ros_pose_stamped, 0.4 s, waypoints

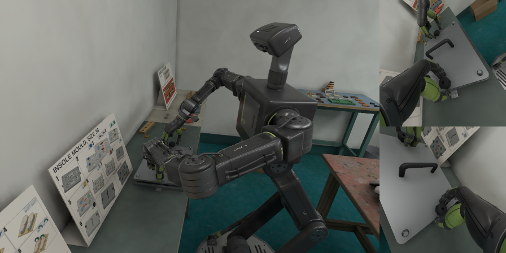R 377 -300 61, -2 -2 -100, 94 35 -2, 42, tips 15 18 124, 24 75 125, 6 75 125, -10 41 66, -22 39 59. L 439 -27 61, 0 1 -100, 1 100 1, 41, tips 15 -19 125, 24 -75 126, 6 -75 125, -10 -41 65, -22 -39 60. Base. Camera 417 799 699, -10 -89 -44, -99 9 5
right_pose: {position: {x: 0.3766, y: -0.3000, z: 0.0612}, orientation: {x: -0.569, y: -0.822, z: 0.012, w: 0.002}}
right_gripper: {position: 0.0417}
right_thumb: {thumb_x: 0.0149, thumb_y: 0.0183, thumb_z: 0.1242}
right_index: {index_x: 0.0239, index_y: 0.0751, index_z: 0.1254}
right_middle: {middle_x: 0.0064, middle_y: 0.0748, middle_z: 0.1253}
right_ring: {ring_x: -0.0102, ring_y: 0.0405, ring_z: 0.0660}
right_little: {little_x: -0.0215, little_y: 0.0389, little_z: 0.0594}
left_pose: {position: {x: 0.4391, y: -0.0275, z: 0.0614}, orientation: {x: 0.007, y: 1.000, z: 0.005, w: 0.001}}
left_gripper: {position: 0.0411}
left_thumb: {thumb_x: 0.0147, thumb_y: -0.0190, thumb_z: 0.1247}
left_index: {index_x: 0.0237, index_y: -0.0752, index_z: 0.1255}
left_middle: {middle_x: 0.0060, middle_y: -0.0750, middle_z: 0.1253}
left_ring: {ring_x: -0.0103, ring_y: -0.0409, ring_z: 0.0650}
left_little: {little_x: -0.0216, little_y: -0.0391, little_z: 0.0596}
base: {forward: 0.0000, left: 0.0000, turn_left: 0.000}

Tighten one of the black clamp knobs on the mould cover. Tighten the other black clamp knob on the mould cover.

right_pose: {position: {x: 0.3781, y: -0.3013, z: 0.0610}, orientation: {x: -0.363, y: -0.932, z: 0.005, w: -0.001}}
right_thumb: {thumb_x: 0.0154, thumb_y: 0.0177, thumb_z: 0.1242}
right_index: {index_x: 0.0237, index_y: 0.0752, index_z: 0.1254}
right_middle: {middle_x: 0.0064, middle_y: 0.0754, middle_z: 0.1252}
right_ring: {ring_x: -0.0102, ring_y: 0.0405, ring_z: 0.0658}
right_little: {little_x: -0.0210, little_y: 0.0390, little_z: 0.0592}
left_pose: {position: {x: 0.4390, y: -0.0279, z: 0.0612}, orientation: {x: -0.226, y: 0.974, z: 0.001, w: 0.001}}
left_thumb: {thumb_x: 0.0146, thumb_y: -0.0191, thumb_z: 0.1248}
left_index: {index_x: 0.0237, index_y: -0.0757, index_z: 0.1253}
left_middle: {middle_x: 0.0060, middle_y: -0.0749, middle_z: 0.1252}
left_ring: {ring_x: -0.0103, ring_y: -0.0402, ring_z: 0.0659}
left_little: {little_x: -0.0213, little_y: -0.0392, little_z: 0.0598}
base: {forward: -0.0002, left: 0.0000, turn_left: 0.000}
